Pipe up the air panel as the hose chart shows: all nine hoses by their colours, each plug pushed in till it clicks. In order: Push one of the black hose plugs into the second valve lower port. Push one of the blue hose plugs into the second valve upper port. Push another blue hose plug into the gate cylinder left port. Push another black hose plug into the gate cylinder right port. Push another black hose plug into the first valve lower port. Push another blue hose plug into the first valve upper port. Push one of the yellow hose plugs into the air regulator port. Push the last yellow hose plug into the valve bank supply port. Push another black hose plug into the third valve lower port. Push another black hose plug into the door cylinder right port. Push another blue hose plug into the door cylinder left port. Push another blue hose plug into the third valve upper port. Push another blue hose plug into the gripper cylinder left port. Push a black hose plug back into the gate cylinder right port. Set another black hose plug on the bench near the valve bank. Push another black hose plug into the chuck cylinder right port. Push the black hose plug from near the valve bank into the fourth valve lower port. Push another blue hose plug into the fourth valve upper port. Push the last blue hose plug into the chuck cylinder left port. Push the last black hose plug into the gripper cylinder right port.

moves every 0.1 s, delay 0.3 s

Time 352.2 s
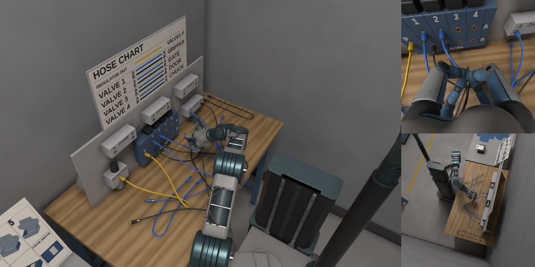C543 R492752506444568547582552524008t500488651i504500649m500515654r485500654e527689413

R472510512
R482507509
R491504505
hold
hold
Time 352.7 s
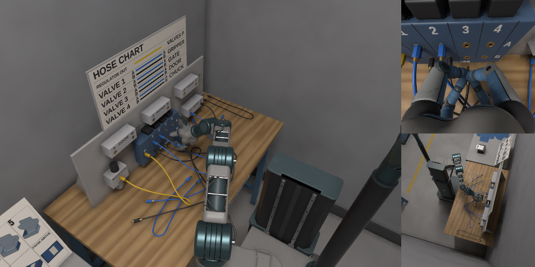C543 R474760515441569541580551530008t500488651i504500649m500515654r485500654e521696423

hold
hold
hold
hold
hold
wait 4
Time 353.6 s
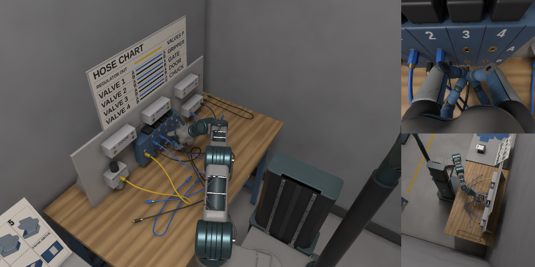C543 R473760515440569541580551530008t500488651i504500649m500515654r485500654e520696424

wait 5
R496499502500498500500
R493498504500497500500
R493499505500498500500
R494500504
R496501502500499500500
R497503502
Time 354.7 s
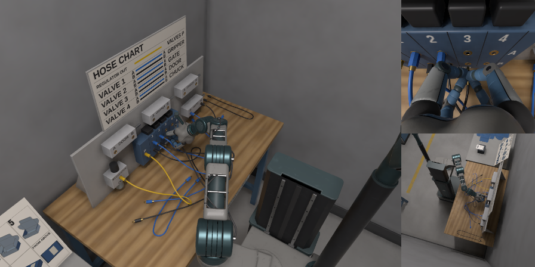C543 R471759516439569539579551533008t500488651i504500649m500515654r485500654e520697426

R497503502
hold
R498500501
R497500501
R498500501
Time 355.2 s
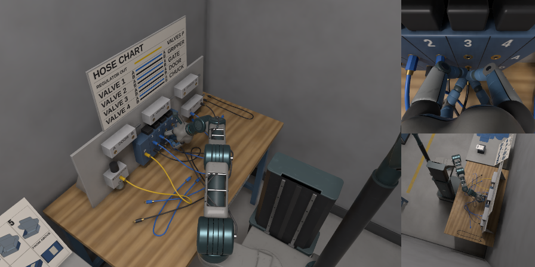C543 R469760517439569538579551533008t500488651i504500649m500515654r485500654e520698428

hold
hold
hold
hold
hold
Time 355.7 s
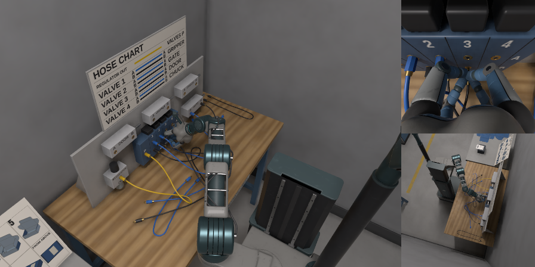C543 R469760517439569538579551533008t500488651i504500649m500515654r485500654e520698428

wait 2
R497499501501500501500
R495498503
R492498504501500501500
R490498505
R490498505
hold
R491499504
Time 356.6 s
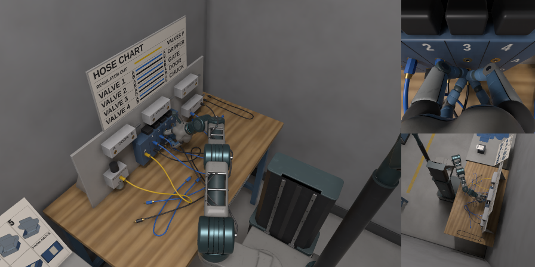C543 R468760518439569538579552533008t500488651i504500649m500515654r484500654e519698429

R492500504e497506499
R494500502502500502500
R496499501
R496499501
hold
